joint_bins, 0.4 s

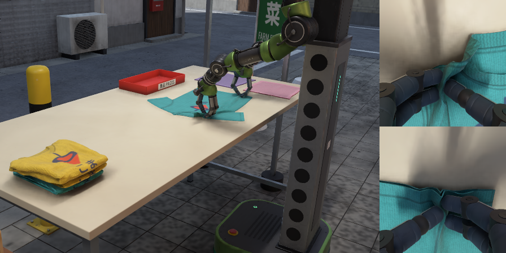R joints -4 -28 95 18 -28 158, 304 -183 16, 0 5 -100, -97 -24 -1, 0, tips 0 -8 142, 12 8 144, -12 8 144. L joints -5 -29 95 18 -28 159, 300 179 15, 0 -5 -100, 97 -24 1, 1, tips 0 9 143, 12 -8 144, -12 -10 144. Torso joints 812. Base. Camera -496 1719 603, 46 -81 -35, -86 -51 4

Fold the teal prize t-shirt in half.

127 128 127 127 129 129 0 128 131 127 128 125 127 128 125 127 128 128 128 128 128 128 0 128 123 125 128 132 126 128 133 126 128 128 128 128
